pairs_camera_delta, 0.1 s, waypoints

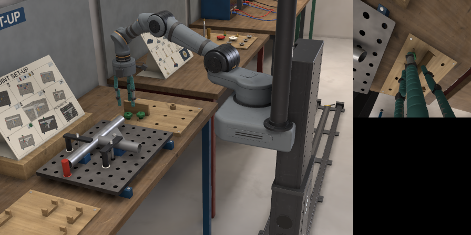R -222 -72 2017, 4 89 45, -74 -28 61, 56. Base. Camera 917, -4 -89 -45

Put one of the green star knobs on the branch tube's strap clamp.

position x=+0 y=+10 z=+5 rotation rx=+0.0 ry=+0.3 rz=+0.2 grip=-3 | base forward=+0 left=+0 turn_left=+0.0
